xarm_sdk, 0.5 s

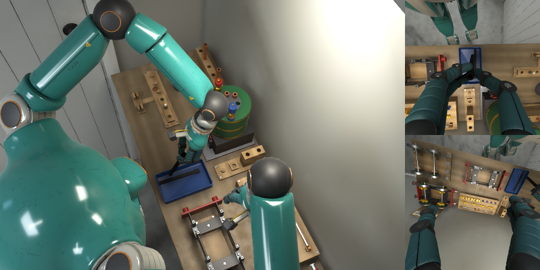R 295 -302 405, 1 -1 -100, 0 100 -1, 126, tips 0 -75 146, 12 74 147, -12 74 147. L 325 -2 208, -31 14 -94, 34 94 3, 2, tips 0 10 145, 12 -8 146, -12 -10 147. Base. Camera 30 -445 1277, 31 38 -87, 80 -61 2
right.set_servo_cartesian([294.7, -302.5, 404.7, -179.7, 0.4, -180.0])
right.set_gripper_position(850)
right.move_thumb(0.0, -74.9, 145.6)
right.move_index(11.5, 73.7, 146.7)
right.move_middle(-11.5, 73.7, 146.7)
left.set_servo_cartesian([324.5, -1.6, 208.0, 178.4, -19.7, 160.8])
left.set_gripper_position(15)
left.move_thumb(0.0, 10.4, 145.4)
left.move_index(11.5, -7.9, 146.4)
left.move_middle(-11.5, -10.1, 146.8)
base.move(0.0, 0.0, 0.0)

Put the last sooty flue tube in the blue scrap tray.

right.set_servo_cartesian([294.5, -302.4, 404.8, -179.7, 0.4, -180.0])
right.move_index(11.5, 73.6, 146.8)
right.move_middle(-11.5, 73.6, 146.8)
left.set_servo_cartesian([308.5, -0.7, 166.8, 179.9, -24.2, 156.9])
left.set_gripper_position(0)
left.move_thumb(0.0, 2.2, 142.2)
left.move_index(11.5, -2.5, 144.3)
left.move_middle(-11.5, -3.0, 143.9)
